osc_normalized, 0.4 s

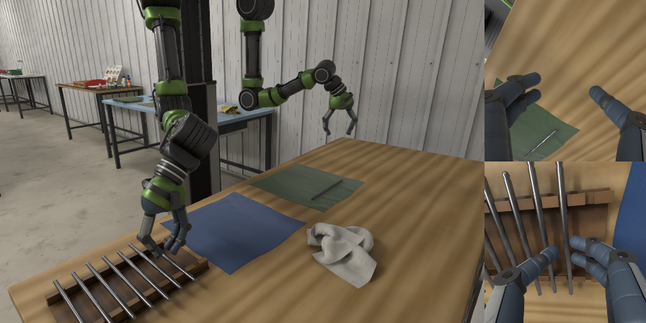R 502 -539 906, 0 -10 -99, 0 99 -10, 13, tips 0 -15 146, 12 14 146, -12 14 146. L 450 297 983, 0 0 -100, 82 57 0, 60, tips 0 39 146, 12 -38 147, -12 -38 147. Base. Camera 980 -808 1279, -65 68 -34, 73 69 -1

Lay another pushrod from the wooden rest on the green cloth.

[0.002, 0.011, 0.001, 0.000, 0.000, 0.000, 0.80, 0.000, 0.000, 0.000, 0.000, 0.000, 0.000, 0.000, 0.000, 0.000, 0.000, 0.000, 0.000, 0.000, 0.000, 0.000, 0.05, 0.000, 0.000, 0.000, 0.000, 0.000, 0.000, 0.000, 0.000, 0.000, 0.000, 0.000, 0.000]
